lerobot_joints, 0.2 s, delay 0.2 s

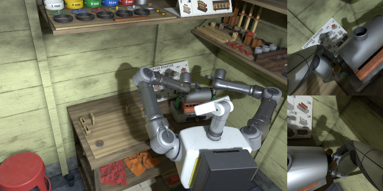R joints 85 66 -77 107 61 -87 95, 719 -312 230, 0 -1 -100, 82 -58 0, 21, tips 15 30 134, 26 66 135, 7 69 136, -11 46 60. L joints 112 38 -102 105 70 -61 96, 685 -32 228, 0 -2 -100, -100 7 0, 21, tips 15 -29 134, 26 -67 136, 7 -66 135, -11 -47 60. Torso joints 655. Base. Camera -679 479 1202, 81 -14 -58, -12 -99 7
{"right_j1.pos": 84.6, "right_j2.pos": 66.4, "right_j3.pos": -77.3, "right_j4.pos": 106.5, "right_j5.pos": 61.1, "right_j6.pos": -87.5, "right_j7.pos": 94.8, "right_grip.pos": 21, "right_thumb_x.pos": 15.2, "right_thumb_y.pos": 29.7, "right_thumb_z.pos": 133.8, "right_index_x.pos": 25.9, "right_index_y.pos": 65.7, "right_index_z.pos": 135.4, "right_middle_x.pos": 6.9, "right_middle_y.pos": 68.8, "right_middle_z.pos": 135.8, "right_ring_x.pos": -10.9, "right_ring_y.pos": 46.2, "right_ring_z.pos": 60.0, "left_j1.pos": 111.6, "left_j2.pos": 38.2, "left_j3.pos": -102.0, "left_j4.pos": 104.6, "left_j5.pos": 70.0, "left_j6.pos": -60.5, "left_j7.pos": 95.5, "left_grip.pos": 21, "left_thumb_x.pos": 15.0, "left_thumb_y.pos": -29.2, "left_thumb_z.pos": 134.2, "left_index_x.pos": 26.3, "left_index_y.pos": -67.5, "left_index_z.pos": 136.1, "left_middle_x.pos": 6.7, "left_middle_y.pos": -65.9, "left_middle_z.pos": 135.1, "left_ring_x.pos": -11.0, "left_ring_y.pos": -47.1, "left_ring_z.pos": 60.2, "t1.pos": 654.5, "forward.pos": 0.0, "left.pos": 0.0, "turn_left.pos": 0.0}

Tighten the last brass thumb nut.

{"right_j1.pos": 79.8, "right_j2.pos": 74.7, "right_j3.pos": -72.5, "right_j4.pos": 106.2, "right_j5.pos": 73.2, "right_j6.pos": -58.5, "right_j7.pos": 44.6, "right_grip.pos": 26, "right_thumb_x.pos": 15.1, "right_thumb_y.pos": 27.3, "right_thumb_z.pos": 133.8, "right_index_x.pos": 25.2, "right_index_y.pos": 68.3, "right_index_z.pos": 134.6, "right_middle_x.pos": 7.1, "right_middle_y.pos": 72.8, "right_middle_z.pos": 134.9, "right_ring_x.pos": -10.8, "right_ring_y.pos": 45.4, "right_ring_z.pos": 60.6, "left_j1.pos": 115.7, "left_j2.pos": 24.5, "left_j3.pos": -102.4, "left_j4.pos": 90.4, "left_j5.pos": 88.4, "left_j6.pos": -86.6, "left_j7.pos": 129.4, "left_grip.pos": 31, "left_thumb_x.pos": 14.0, "left_thumb_y.pos": -24.9, "left_thumb_z.pos": 134.3, "left_index_x.pos": 26.1, "left_index_y.pos": -73.7, "left_index_z.pos": 136.1, "left_middle_x.pos": 6.8, "left_middle_y.pos": -74.2, "left_middle_z.pos": 135.3, "left_ring_x.pos": -11.0, "left_ring_y.pos": -45.1, "left_ring_z.pos": 65.2, "t1.pos": 654.4, "forward.pos": 0.0, "left.pos": 0.0, "turn_left.pos": 0.0}
